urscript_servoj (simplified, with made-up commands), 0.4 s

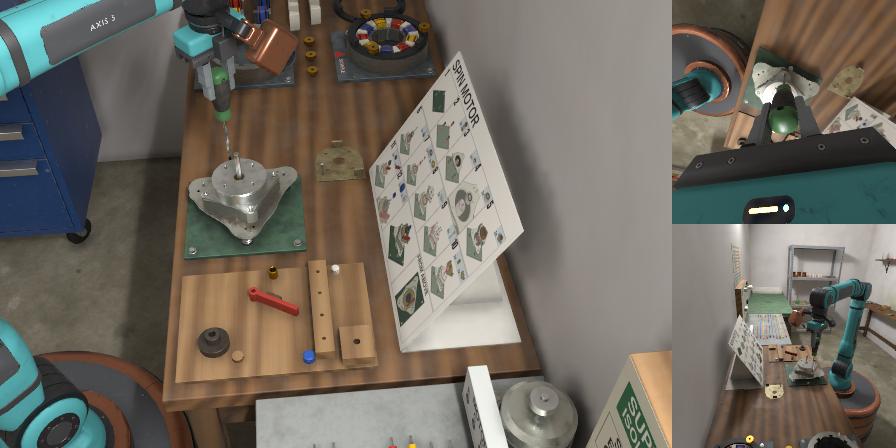R joints -21 -10 101 0 89 94, 522 178 1043, 0 1 -100, 96 29 0, 31. Camera 233 -841 1801, 30 62 -73, 89 -46 -1
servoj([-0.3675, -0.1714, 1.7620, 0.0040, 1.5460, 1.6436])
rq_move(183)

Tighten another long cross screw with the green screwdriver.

servoj([-0.3721, -0.1719, 1.7645, 0.0002, 1.5435, 2.6456])
rq_move(205)
